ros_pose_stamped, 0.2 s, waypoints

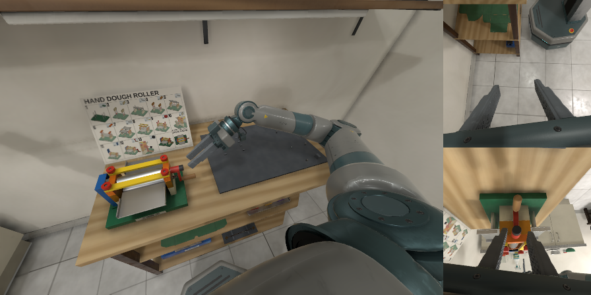R 490 -108 141, 4 82 -57, -97 18 19, 40. L 471 690 192, 0 -39 -92, -100 -1 1, 70. Base. Head -28 44. Camera 126 -37 551, 63 -34 -70, -47 -88 0
right_pose: {position: {x: 0.4904, y: -0.1077, z: 0.1414}, orientation: {x: -0.532, y: 0.707, z: 0.358, w: 0.298}}
right_gripper: {position: 0.0398}
left_pose: {position: {x: 0.4707, y: 0.6904, z: 0.1923}, orientation: {x: 0.696, y: -0.691, z: 0.137, w: 0.141}}
left_gripper: {position: 0.0701}
base: {forward: 0.0000, left: 0.0000, turn_left: 0.000}
head: {pan: -0.490, tilt: 0.769}

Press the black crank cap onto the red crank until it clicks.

right_pose: {position: {x: 0.4888, y: -0.1408, z: 0.1831}, orientation: {x: -0.533, y: 0.706, z: 0.357, w: 0.300}}
left_pose: {position: {x: 0.4708, y: 0.6904, z: 0.1922}, orientation: {x: 0.697, y: -0.692, z: 0.134, w: 0.134}}
base: {forward: -0.0002, left: 0.0007, turn_left: 0.000}
head: {pan: -0.488, tilt: 0.769}
